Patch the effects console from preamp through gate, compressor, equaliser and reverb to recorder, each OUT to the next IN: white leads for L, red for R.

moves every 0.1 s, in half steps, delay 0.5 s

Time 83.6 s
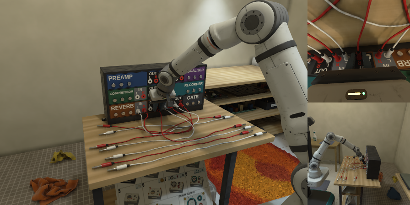C521 R506591477482585550406500466021e570493378

R455470395500452500500
R445484389500444500500
R441494388500442498500
R439502389500440498500
R437508389500440500500
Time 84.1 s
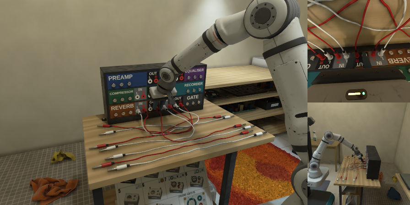C521 R505584468478584549409500459021e575488369

R437514389500440500500
R439516389500440500500
R439522389500440500500
R441528390500440500500
R447534397500440498500
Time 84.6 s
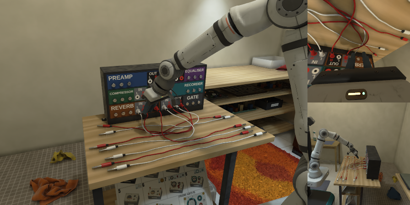C521 R491581441458585533439500421021e578485360

R455536407500440498500
R465538424498440500500
R475538442498444500500
R486530464500456500500
R495520479500470500500
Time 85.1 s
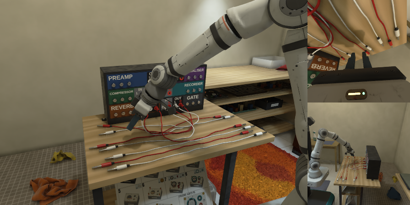C521 R476586414447585508486501401021e573486358

R500510490500484500500
R499506496
hold
hold
hold
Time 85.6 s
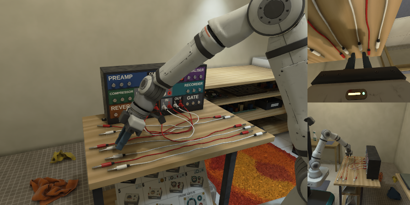C521 R470594399450585484531501405021e565489362

R503512495500502500500
R505524495
R503532495
R500532498
R499524496
R501514496
